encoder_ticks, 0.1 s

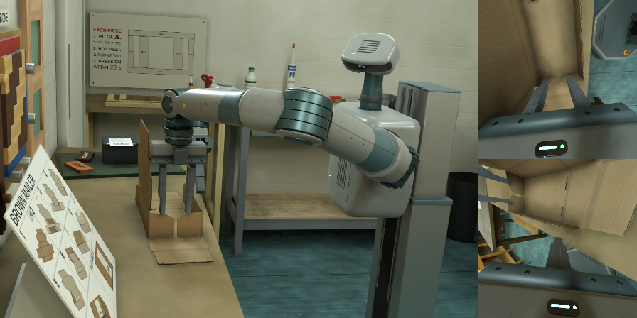R joints 96 38 -91 112 113 -55 61, 531 -2 50, -7 64 -77, 9 -76 -64, 0. L joints 119 41 -113 98 110 -84 -31, 613 248 77, 1 0 -100, -99 -12 -1, 51. Torso joints 559. Base. Camera 674 1583 551, -15 -96 -25, -99 14 6
3141,2486,1015,3326,3335,1425,2747,0,3401,2509,764,3168,3302,1096,1700,51,559,0,0,2048

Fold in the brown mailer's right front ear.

3133,2483,1023,3284,3354,1404,2706,0,3389,2509,760,3166,3301,1104,1695,52,558,0,0,2048
